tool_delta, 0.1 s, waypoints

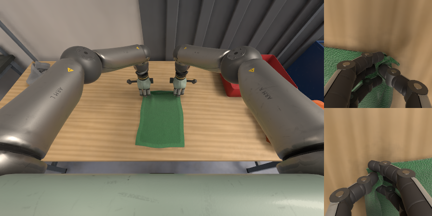R 102 669 542, 0 100 2, 0 2 -100, 4, tips 0 -8 144, 23 -6 143, 0 13 147, -23 1 146. L -103 670 539, 1 100 1, 0 -1 100, 3, tips 0 11 144, 23 0 145, 0 -10 146, -23 2 145. Base. Head 0 57. Camera 1493, 0 84 54, 100 0 0

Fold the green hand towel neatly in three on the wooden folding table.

R502500501502499500496t500510495i500500500m500492497r500496498 L500500501498501500497t500489495i500502498m500507497r500503499 B500500500 E498500
